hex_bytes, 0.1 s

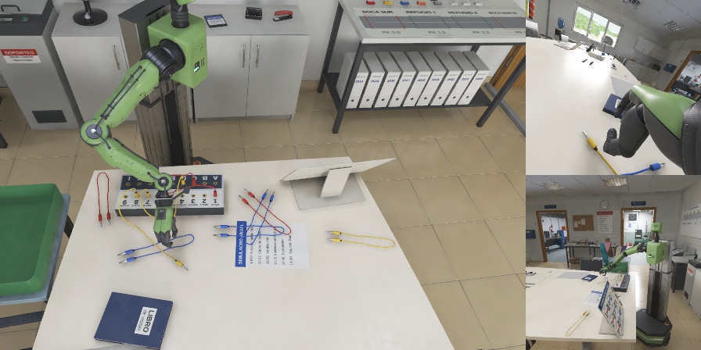R -227 1240 674, 22 93 -31, -13 -29 -95, 13, tips 17 27 107, 17 67 108, 7 44 74, -10 40 66. Base. Camera 1358, 6 77 63, 100 -8 0

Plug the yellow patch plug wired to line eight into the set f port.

77E82187680687F976DC3800800800800800800800800800800800800800800800
